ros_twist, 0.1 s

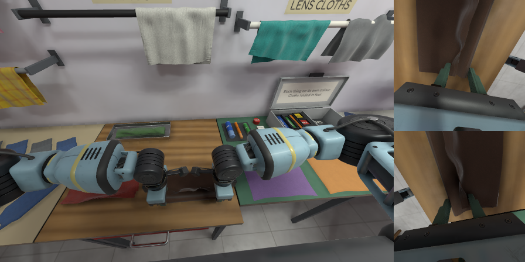R 378 -103 798, 0 -1 -100, 100 -2 0, 42. L 382 99 799, -1 1 -100, -100 0 1, 42. Base. Head -5 45. Camera 195 -7 1314, 70 -6 -71, -9 -100 0

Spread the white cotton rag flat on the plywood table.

right_twist: {linear: {x: -0.025, y: -0.002, z: 0.001}, angular: {x: 0.00, y: 0.00, z: 0.00}}
right_gripper: {position: 0.030}
left_twist: {linear: {x: -0.025, y: 0.001, z: 0.000}, angular: {x: 0.00, y: 0.00, z: 0.00}}
left_gripper: {position: 0.031}
cmd_vel: {linear: {x: 0.000, y: 0.000}, angular: {z: 0.00}}
head: {pan: 0.00, tilt: 0.00}
